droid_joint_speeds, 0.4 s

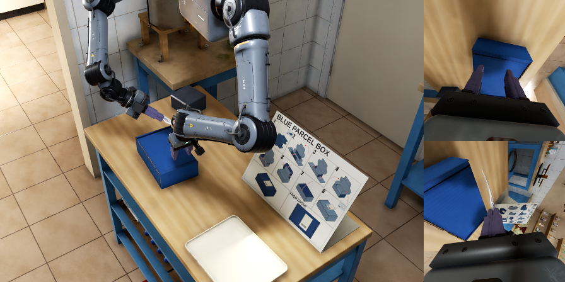R joints 58 29 -109 88 -58 29 63, 210 -68 190, -71 42 -56, -64 -7 76, 0. L joints 19 47 -79 115 -41 -44 34, 198 98 134, 1 -31 -95, 100 4 0, 47. Torso joints 673. Base. Camera 659 1280 1282, -34 -68 -65, -89 45 0

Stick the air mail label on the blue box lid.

[-0.06, -0.27, 0.15, -0.27, 0.05, 0.01, 0.18, 1.00, 0.00, 0.00, 0.00, 0.00, 0.00, 0.00, 0.00, 0.50, 0.000, 0.000, 0.000, 0.000]
